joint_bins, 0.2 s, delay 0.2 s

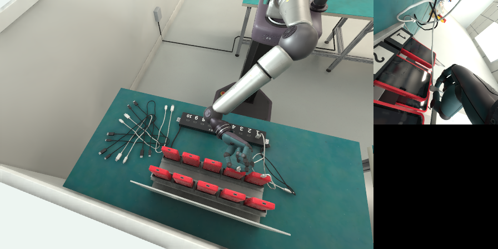R joints -2 85 -40 66 -28 -95 -35, 778 -53 164, 100 9 1, -9 98 16, 0, tips 16 36 105, 19 56 108, 7 45 63, -10 43 56, -22 42 51. Torso joints 747. Base. Camera 931 -154 754, -42 -18 -89, -29 95 -6

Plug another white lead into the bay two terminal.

128 128 128 128 128 128 128 1 128 128 128 128 128 128 128 128 128 128 128 128 128 128 128 128 128 128 128
